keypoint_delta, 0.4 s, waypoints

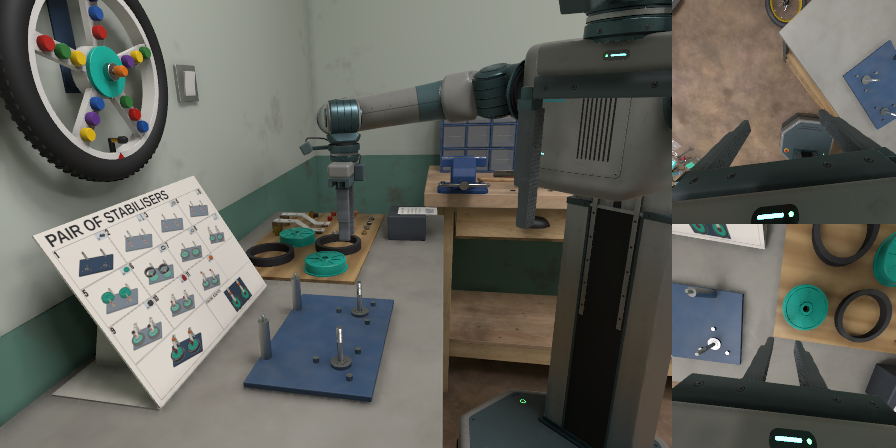R 11 322 979, 0 100 0, 23 0 97, 38. L 244 137 402, 0 100 0, -72 0 70, 128. Base. Camera 442, -1 29 96, 100 4 0

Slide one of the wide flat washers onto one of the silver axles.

R485504659500500501500499501 L500500501500500499500500499 B500500500
